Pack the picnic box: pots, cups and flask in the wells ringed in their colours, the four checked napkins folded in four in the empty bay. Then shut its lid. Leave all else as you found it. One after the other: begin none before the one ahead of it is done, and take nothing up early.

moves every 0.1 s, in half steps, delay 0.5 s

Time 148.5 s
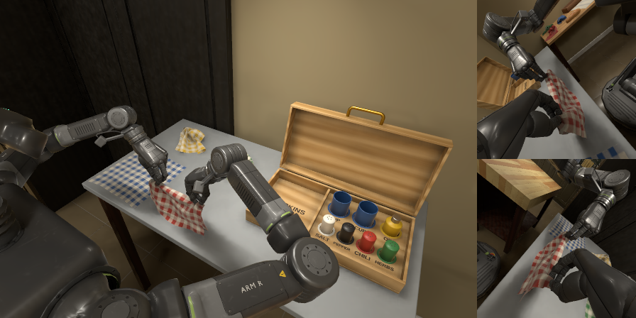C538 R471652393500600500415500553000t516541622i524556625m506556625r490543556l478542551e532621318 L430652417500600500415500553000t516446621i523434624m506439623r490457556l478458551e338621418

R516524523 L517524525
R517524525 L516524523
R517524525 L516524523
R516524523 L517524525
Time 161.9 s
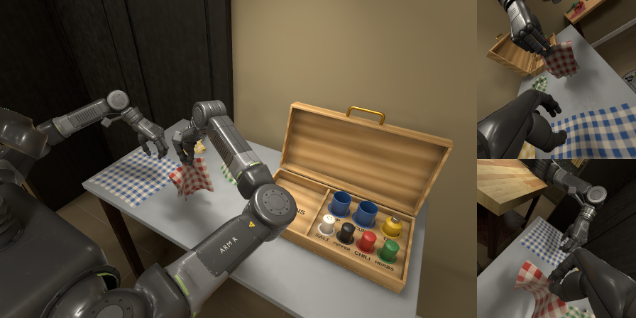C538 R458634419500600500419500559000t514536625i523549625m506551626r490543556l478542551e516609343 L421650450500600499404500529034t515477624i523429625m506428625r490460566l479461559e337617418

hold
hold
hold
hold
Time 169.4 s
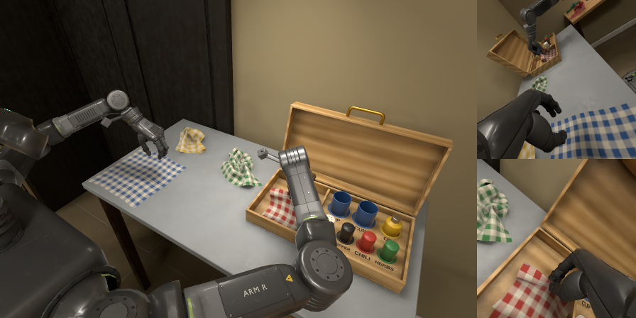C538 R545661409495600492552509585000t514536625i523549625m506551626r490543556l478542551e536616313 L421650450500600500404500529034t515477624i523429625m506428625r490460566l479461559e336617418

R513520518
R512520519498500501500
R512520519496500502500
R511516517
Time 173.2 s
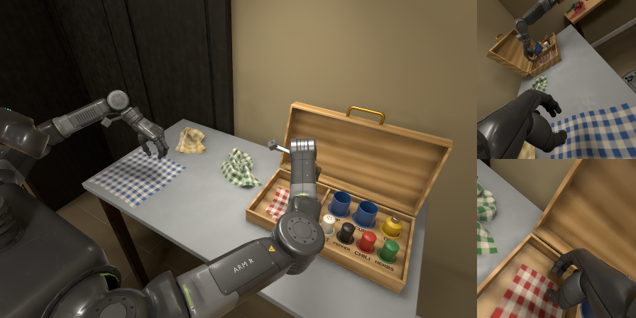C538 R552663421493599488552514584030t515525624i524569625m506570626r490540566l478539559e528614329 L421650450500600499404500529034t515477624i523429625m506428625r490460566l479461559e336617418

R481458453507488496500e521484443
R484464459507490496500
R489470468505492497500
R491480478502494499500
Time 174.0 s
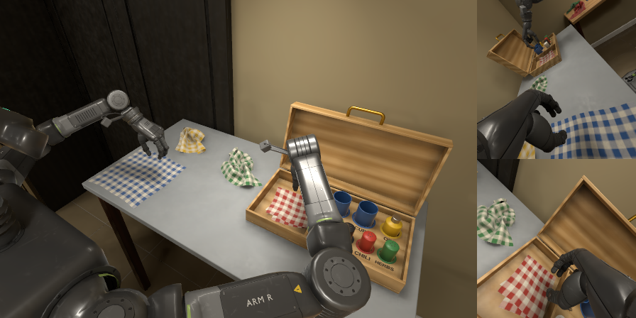C538 R545644404500600499539501592030t515525624i524569625m506570626r490540566l478539559e539609305 L421650450500600500404500529034t515477624i523429625m506428625r490460566l479461559e336617418

B500500501
B500500510
B500500527
B500501544
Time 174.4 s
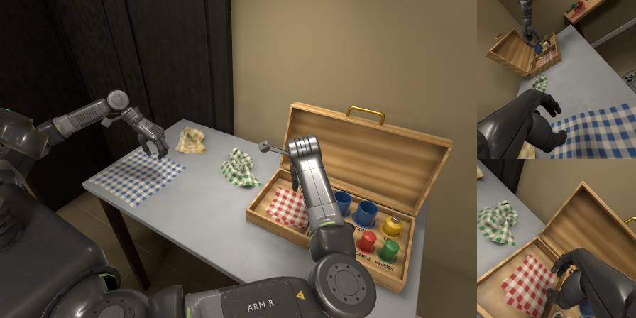C538 R545642402500600499537501593030t515525624i524569625m506570626r490540566l478539559e540609302 L421650450500600499404500529034t515477624i523429625m506428625r490460566l479461559e337617418

B500501556
B500501560
B500501558
B500501547
B500500533
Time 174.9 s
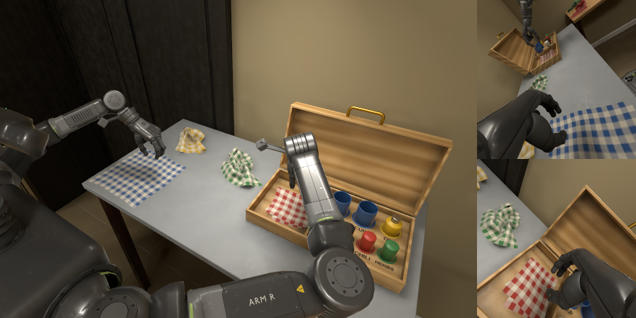C538 R541642407500600499534500594030t515525624i524569625m506570626r490540566l478539559e540609307 L416650450500600500403500525034t515477624i523429625m506428625r490460566l479461559e332617416

B500500514
R504498497502500502500
hold
hold
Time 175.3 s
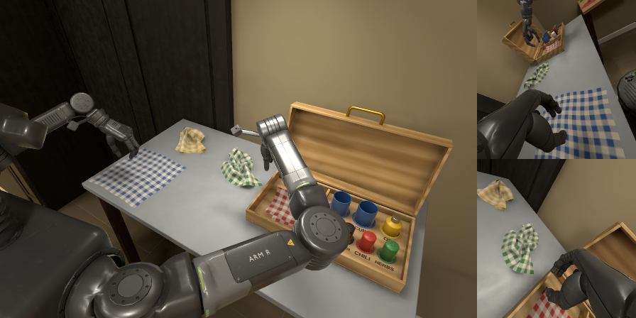C538 R521642429500600499517501599030t515525624i524569625m506570626r490540566l478539559e537609330 L391650449500600499400500508034t515477624i523429625m506428625r490460566l479461559e315617401

hold
R489500498500502500500t500497500i500503500m500502500 L498500500500498500500t500503501i500497501m500497500
R478502500t500495500i500505500m500505500 L498500502500494500500
R462506501500504500500i500505500 L497504507500490500500t500503500
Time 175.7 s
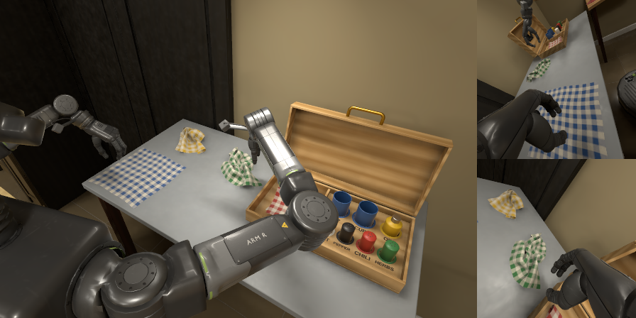C538 R514642435500600500511500599030t515525624i524569625m506570626r490540566l478539559e536609337 L382650448500600500400500502034t515477624i523429625m506428625r490460566l479461559e309617395

R445508500500506500500t500497500 L496506511500486500500i500499500
R425512502500510500500 L494508513500482500500
R411514505500512500500 L493510516500476500500
R403516504500512500500 L492512520502472500500
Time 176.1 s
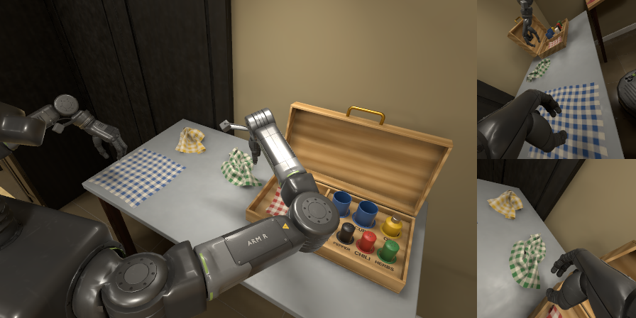C538 R514642435500600500512500599030t515524624i524569625m506570626r490540566l478539559e536609337 L382650448500600500400500502035t515478624i523428625m506428625r490460566l479461559e309617395

R399516503500512500500e463502550 L492512524502472500500
R397516504500512500500 L494512523500470500500
R399516505500512500500 L494512523500470500500
R401518505500512500500 L492514522502470500500
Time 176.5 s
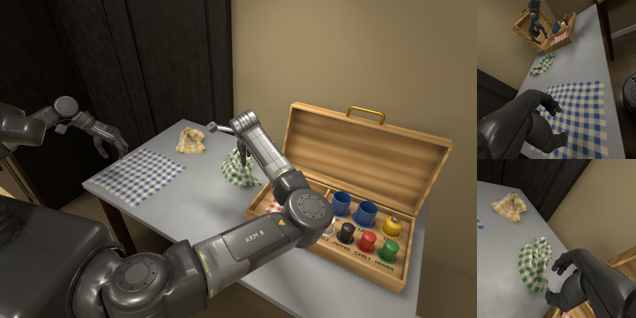C538 R503645436500600500516500599040t515520624i524574625m506574626r490540566l478539559e533610341 L382652451500600499400500492040t515481624i523426626m506426625r490460566l479461559e309618395

R401518503500512500500 L492514522502470500500
R399518503500512500500 L494512522500470500500
R401518503500512500500e427504553 L494512523500470502500
R401518503500514500500e422502550 L494512523502470502500
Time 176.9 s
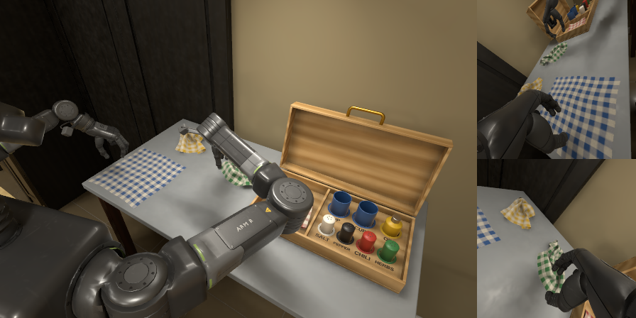C538 R482648437500600500525500597040t515519625i524574625m506574626r490540566l478539559e526611352 L380655456500600499404500472040t515481624i523426626m506426625r490460566l479461559e307618394

R403516504500514500500 L494512523502470500500
R401516503500512500500 L494514522502470500500
R401518503500512500500 L494516522500470500500
R405526504502512500500 L496526521500472502500
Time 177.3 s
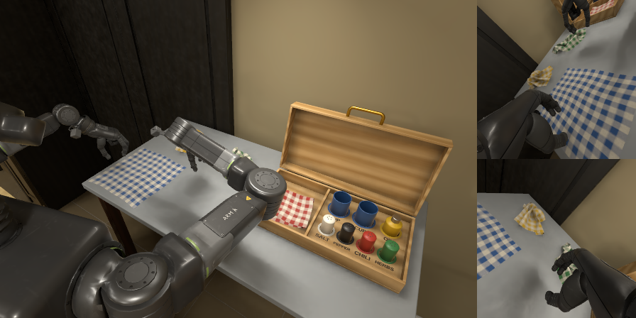C538 R461653438500600500534500594040t515519625i524574625m506575626r490540566l478539559e513614363 L378658461501600499412500452040t515481624i523426626m506426625r490460566l479461559e307619393

R413538503502510500500e413506523 L496540519500476502500
R441554501500506500500e437510512 L498548511502484500500e504512501
R467562500500504500500e460520504 L501544504502492500500
R489558498 L502532500
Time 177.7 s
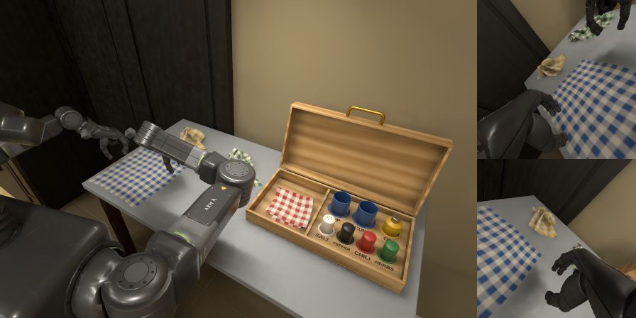C538 R439657440500600500543500590040t515519625i524574625m506575626r490540566l478539559e495616373 L377662466500600500425500434040t515481624i523426626m506426625r490460566l479461559e307620393

R497544496 L502524498
R504530497 L500518498
R502518498 L502512498
R502512498 L502508498
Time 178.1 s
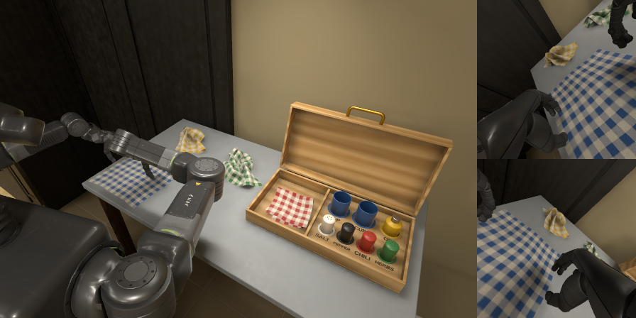C538 R422665441500600500549500587040t515519625i524574625m506574626r490540566l479539559e478618378 L376670471500600500437500422040t515481624i523426626m506426625r490460566l479461559e309622394

R502510498 L501506496
R502506498 L501506496
hold
Lt501500500
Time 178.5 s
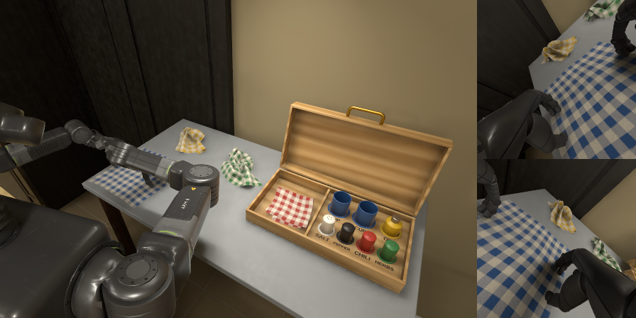C538 R420675441500600500550500587040t515519625i524574625m506575626r490540566l478539559e476623377 L376676471500600500438500421040t515481624i523426626m506426625r490460566l479461559e309624393

hold
Li501500499
Rt500506500i500495500m500495500 Lt501495500i500506500m500505500
Li500505500
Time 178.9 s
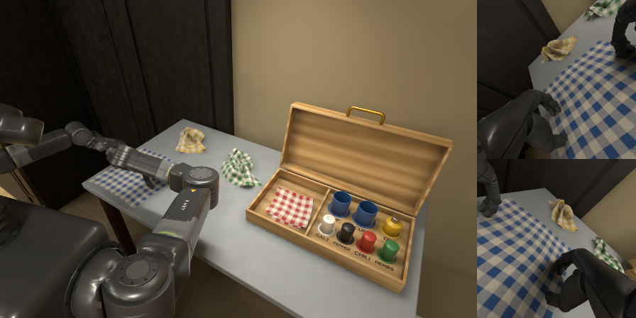C538 R420677441500600500550500587040t515519624i524574625m506574625r490540566l478539559e476624377 L376677471500600501438501421040t514481624i523426626m506426625r490460566l479461559e309625393

Ri500495500m500495500 Lm500505500
Rt500505500i500495500m500495500 Lt500496500i500505500m500505500
Rt500505500i500495500m500495500 Li500505500m500505500
Rt500505500i500495500m500495500 Lt500496500i500505500m500505500
Rt500505500i500495500m500495500 Lt500496500i500505500m500505500
Rt501506500i500495500m500495500 Lt500496500i500505500m500505500
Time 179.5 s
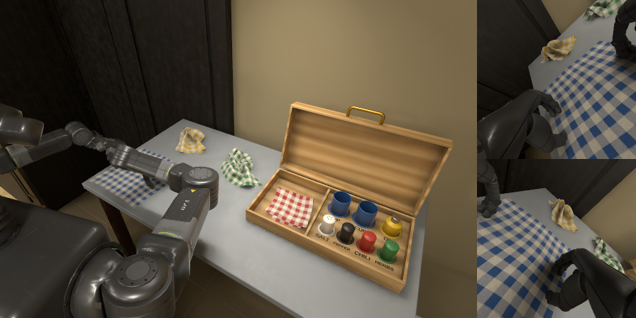C538 R420677441500600500550500587034t515522625i524571625m506571625r490540566l478539559e475624377 L376677471500600501438501421034t515478624i524430625m506429625r490460566l479461559e309625393

Rt501506500i500495500m500495500 L500506498t500496500i500505500m500505500
Rt501506500i500494500m500495500 Lt500495500i500506500m500505500
Rt500506500i500494500m500495500 Lt500495500i500506500m500505500
Rt500505500i500494500m500495500 Lt500495500i500506500m500505500
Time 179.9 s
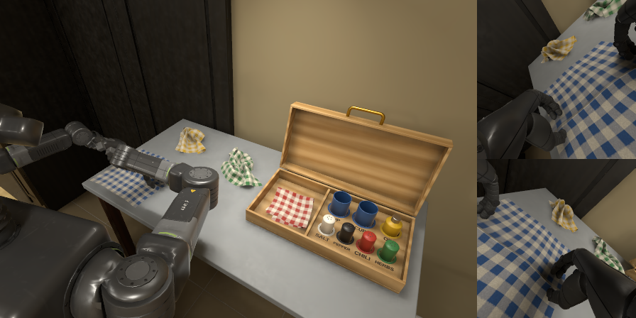C538 R420677441500600500550500587025t514525625i524565625m506565625r490540566l479539559e475624377 L376677471500600500438501421026t515476624i524435625m506435625r490460566l479461559e309625393

Rt500506500i500494500m500495500 Lt500496500i500506500m500505500
Rt500506500i500494500m500495500 Lt500495500i500506500m500505500
Rt500507500i500493499m500495500 Lt500495500i500506499m500505500
Rt500508499m500494499 Lt500495500i500506498m500505500
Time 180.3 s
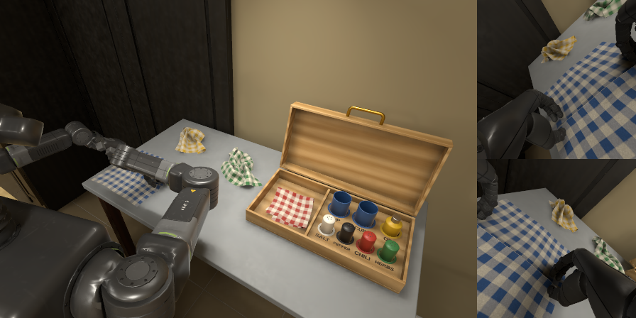C538 R420677441500600500550500587013t515531625i524560626m506559625r490540566l478539559e475624377 L376677471500600501438501421016t515472624i524440626m506441625r490460566l479461559e309625393

Rt500505499m500496499 Lt500494500m500505500
Rt501511497i498495499m500496498r500500499 Lt500497499i499501500m500502499
Rt501517494i497492497m499493496r500500497l501501498 Lt501490497i498504499m499504498r500500499
Rt502521493i497491497m499492496 Lt501484495i497507497m499507496r500500497l500500497
